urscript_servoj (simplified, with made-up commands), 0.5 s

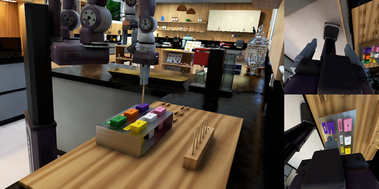R joints 50 9 32 133 -2 7 -78, 200 -359 209, -1 0 -100, 49 -87 -1, 1. L joints -27 4 23 110 0 44 28, 348 39 337, 0 0 -100, 0 -100 0, 94. Torso joints 942. Base. Camera -300 -1109 404, 53 80 -27, 84 -54 6
right: servoj([0.8764, 0.1651, 0.5548, 2.3129, -0.0307, 0.1168, -1.3532])
right: rq_move(252)
left: servoj([-0.4794, 0.0615, 0.3927, 1.9184, -0.0016, 0.7693, 0.4807])
left: rq_move(0)
set_torso([0.942])
set_base([0.000, 0.000, 0.0000])

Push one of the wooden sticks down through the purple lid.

right: servoj([0.8699, 0.1732, 0.8537, 2.1004, -0.1062, 0.0220, -1.2711])
right: rq_move(255)
left: servoj([-0.4787, 0.1048, 0.2981, 1.9725, -0.0013, 0.7664, 0.4798])
set_torso([0.938])
set_base([0.000, 0.000, -0.0005])
